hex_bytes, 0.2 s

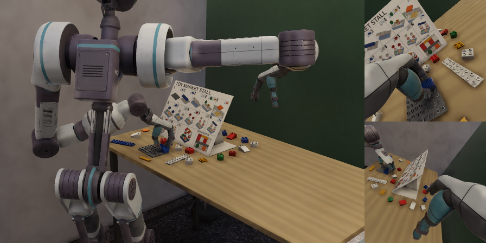R 365 553 1942, -10 99 -8, -50 3 87, 119, tips 21 -14 152, 30 130 154, 6 130 155. L -90 794 1998, 1 100 3, -83 2 -56, 25, tips 22 -35 153, 30 -81 154, 6 -80 154. Base. Camera 826, 0 32 95, 100 0 0

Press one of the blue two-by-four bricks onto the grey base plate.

800800800800800800000800800800800800800800800800804803837800800800E88800800800800800800800800800800800800
